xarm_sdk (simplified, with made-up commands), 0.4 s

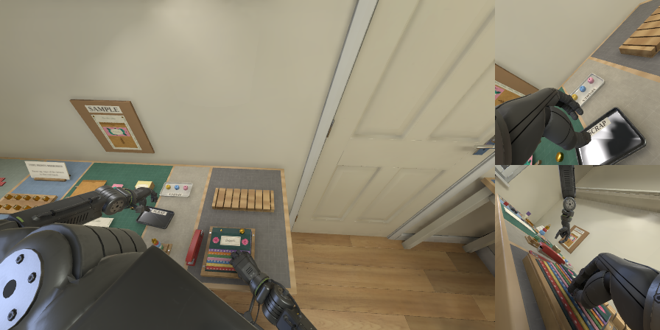R 270 205 39, 17 62 -76, 20 73 65, 0, tips 7 36 101, 18 36 103, 3 43 107, -11 40 102, -23 40 92. L 254 589 87, 0 0 -100, -91 -41 0, 30, tips 12 -18 105, 20 -61 105, 5 -60 106, -8 -34 55, -18 -33 50. Base. Head 33 46. Camera 118 46 739, 58 38 -72, 54 -84 0
right.set_servo_cartesian([270.4, 205.0, 38.7, 139.6, 0.1, 164.6])
right.set_gripper_position(0)
right.move_thumb(7.3, 35.9, 101.3)
right.move_index(17.6, 35.7, 102.8)
right.move_middle(2.7, 42.9, 106.7)
right.move_ring(-10.6, 40.2, 101.8)
right.move_little(-23.1, 39.5, 92.0)
left.set_servo_cartesian([254.2, 588.8, 87.2, -179.9, -0.3, -66.1])
left.set_gripper_position(312)
left.move_thumb(12.4, -18.4, 104.6)
left.move_index(19.8, -60.6, 105.2)
left.move_middle(5.4, -60.4, 105.5)
left.move_ring(-8.3, -33.6, 55.2)
left.move_little(-17.8, -32.8, 50.2)
base.move(0.0, 0.0, 0.0)
head.move(32.8, 46.0)

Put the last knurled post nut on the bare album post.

right.set_servo_cartesian([270.6, 205.0, 37.2, 139.7, -0.1, 164.6])
right.move_thumb(8.2, 34.9, 102.2)
right.move_index(17.8, 36.0, 103.1)
right.move_middle(3.7, 38.9, 104.7)
right.move_ring(-10.5, 40.0, 101.8)
left.set_servo_cartesian([218.6, 687.8, 52.5, -180.1, -0.3, -44.3])
left.move_thumb(12.5, -18.5, 104.6)
left.move_index(19.8, -61.1, 105.1)
left.move_middle(5.4, -60.5, 105.5)
left.move_ring(-8.6, -33.5, 54.4)
left.move_little(-17.2, -32.9, 49.4)
